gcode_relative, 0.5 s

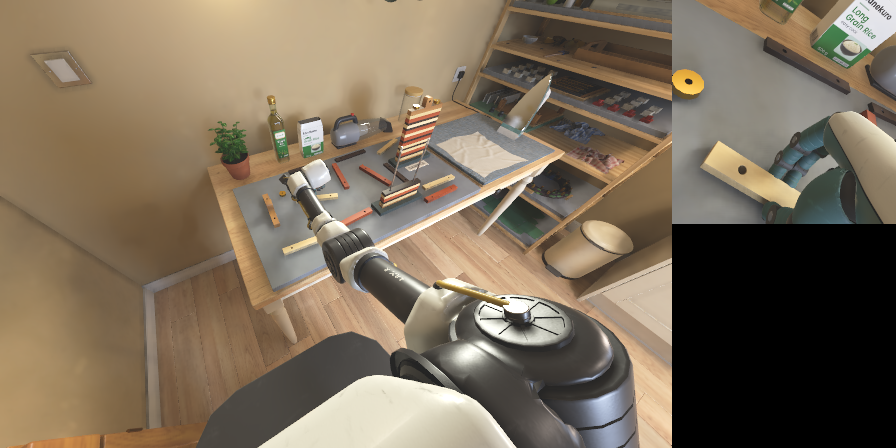R 689 -279 39, 0 0 -100, 94 -33 0, 17, tips 15 30 124, 23 61 125, 6 62 125, -10 41 57, -21 41 52. Base. Head -29 49. Camera 81 -40 666, 55 -31 -78, -48 -88 2

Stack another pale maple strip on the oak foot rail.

G91 G1 X-1.8 Y-3.1 Z48.3 A0.1 B0.2 C0.5 S2.2
M100 (ring) 0.4 2.3 -1.5
